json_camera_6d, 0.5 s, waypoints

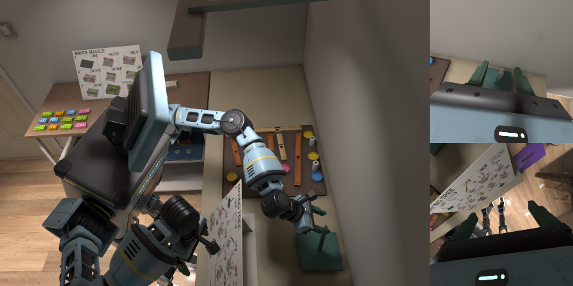R -54 302 908, 13 65 75, -39 73 -56, 110. L 363 264 1088, 84 36 40, -3 78 -63, 55. Base. Camera 1274, -12 -65 -75
{"right": {"position": [-0.054, 0.302, 0.908], "rotation": [0.911, 0.224, -0.348, -0.394, 0.726, -0.564], "gripper": 0.110}, "left": {"position": [0.363, 0.264, 1.088], "rotation": [0.536, -0.521, -0.665, -0.028, 0.776, -0.630], "gripper": 0.055}, "base": [0.000, 0.000, 0.000]}

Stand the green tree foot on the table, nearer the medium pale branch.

{"right": {"position": [-0.054, 0.302, 0.908], "rotation": [0.911, 0.224, -0.348, -0.393, 0.726, -0.564], "gripper": 0.110}, "left": {"position": [0.386, 0.308, 1.130], "rotation": [0.535, -0.526, -0.662, -0.029, 0.771, -0.636], "gripper": 0.055}, "base": [0.000, 0.000, 0.000]}
